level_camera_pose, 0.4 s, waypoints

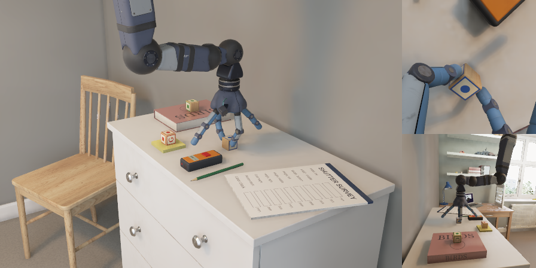R 79 522 1255, 0 100 0, -54 0 84, 33, tips 0 -24 147, 115 0 129, 0 25 147, -114 0 129. Base. Camera 556, 0 38 93, 100 0 0
R520631564500600500446500584033t500500500i500500500m500500500r500500500 B500500500

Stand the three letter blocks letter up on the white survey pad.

R520631564500600500446500584016t500505499i495500504m500493498r505500504
